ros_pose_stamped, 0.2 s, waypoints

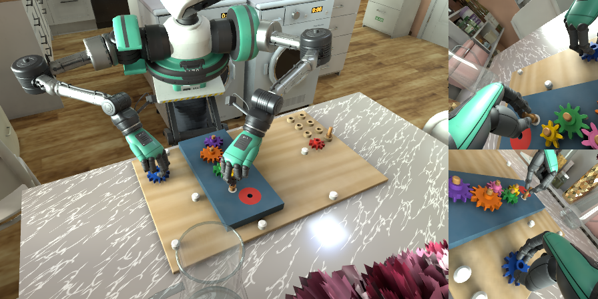R 479 -185 809, 0 1 -100, 82 57 0, 17, tips 15 31 125, 24 63 125, 7 63 126, -10 40 66, -21 39 59. L 618 10 853, 3 -4 -100, -57 82 -5, 3, tips 15 -37 124, 24 -55 126, 7 -54 125, -10 -43 56, -22 -42 51. Base. Camera 1172 -166 1447, -74 20 -65, 27 96 0
right_pose: {position: {x: 0.4795, y: -0.1847, z: 0.8090}, orientation: {x: -0.462, y: -0.887, z: -0.002, w: 0.003}}
right_gripper: {position: 0.0172}
right_thumb: {thumb_x: 0.0150, thumb_y: 0.0306, thumb_z: 0.1246}
right_index: {index_x: 0.0242, index_y: 0.0626, index_z: 0.1250}
right_middle: {middle_x: 0.0068, middle_y: 0.0631, middle_z: 0.1256}
right_ring: {ring_x: -0.0099, ring_y: 0.0403, ring_z: 0.0662}
right_little: {little_x: -0.0214, little_y: 0.0388, little_z: 0.0594}
left_pose: {position: {x: 0.6177, y: 0.0102, z: 0.8533}, orientation: {x: -0.301, y: 0.953, z: -0.023, w: 0.010}}
left_gripper: {position: 0.0031}
left_thumb: {thumb_x: 0.0153, thumb_y: -0.0368, thumb_z: 0.1243}
left_index: {index_x: 0.0237, index_y: -0.0554, index_z: 0.1256}
left_middle: {middle_x: 0.0065, middle_y: -0.0545, middle_z: 0.1252}
left_ring: {ring_x: -0.0098, ring_y: -0.0426, ring_z: 0.0559}
left_little: {little_x: -0.0221, little_y: -0.0422, little_z: 0.0508}
base: {forward: 0.0000, left: 0.0000, turn_left: 0.000}

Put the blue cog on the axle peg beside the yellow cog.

right_pose: {position: {x: 0.4793, y: -0.1848, z: 0.8082}, orientation: {x: -0.462, y: -0.887, z: -0.002, w: 0.003}}
right_gripper: {position: 0.0132}
right_thumb: {thumb_x: 0.0150, thumb_y: 0.0306, thumb_z: 0.1236}
right_index: {index_x: 0.0242, index_y: 0.0586, index_z: 0.1260}
right_middle: {middle_x: 0.0058, middle_y: 0.0631, middle_z: 0.1256}
right_ring: {ring_x: -0.0099, ring_y: 0.0403, ring_z: 0.0663}
right_little: {little_x: -0.0211, little_y: 0.0389, little_z: 0.0595}
left_pose: {position: {x: 0.6178, y: 0.0100, z: 0.8525}, orientation: {x: -0.295, y: 0.955, z: -0.022, w: 0.010}}
left_gripper: {position: 0.0000}
left_thumb: {thumb_x: 0.0161, thumb_y: -0.0454, thumb_z: 0.1219}
left_index: {index_x: 0.0230, index_y: -0.0501, index_z: 0.1241}
left_middle: {middle_x: 0.0063, middle_y: -0.0513, middle_z: 0.1241}
left_ring: {ring_x: -0.0107, ring_y: -0.0424, ring_z: 0.0561}
left_little: {little_x: -0.0217, little_y: -0.0422, little_z: 0.0507}
base: {forward: -0.0002, left: -0.0001, turn_left: 0.000}
